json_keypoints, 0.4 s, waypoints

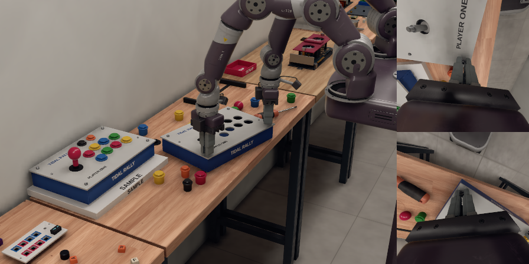R 365 22 75, 1 0 -100, -50 87 0, 8. L 438 310 76, 0 0 -100, -96 26 0, 8. Base. Camera -302 1646 893, 45 -78 -44, -87 -50 -1
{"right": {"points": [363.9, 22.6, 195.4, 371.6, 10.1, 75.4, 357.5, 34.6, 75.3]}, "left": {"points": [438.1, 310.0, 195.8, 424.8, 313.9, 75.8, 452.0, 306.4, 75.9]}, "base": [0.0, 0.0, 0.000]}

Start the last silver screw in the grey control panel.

{"right": {"points": [363.6, 23.0, 191.3, 367.5, 13.1, 71.3, 360.9, 32.0, 71.2]}, "left": {"points": [438.6, 310.0, 191.7, 429.8, 314.3, 71.7, 447.8, 305.6, 71.7]}}
